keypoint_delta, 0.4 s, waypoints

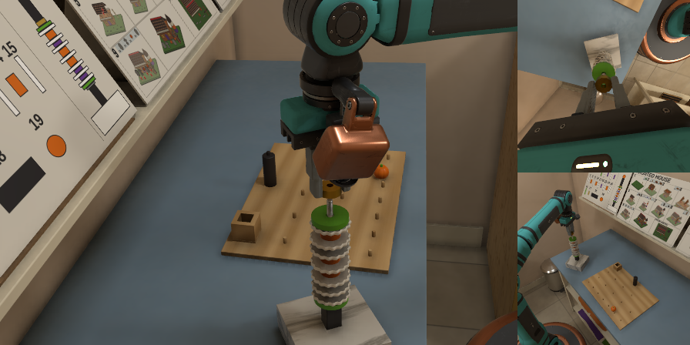R 61 455 708, -1 100 0, 95 1 31, 28. Camera 1564, -4 52 85, 100 7 0

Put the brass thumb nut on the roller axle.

R499507501527500506475500489
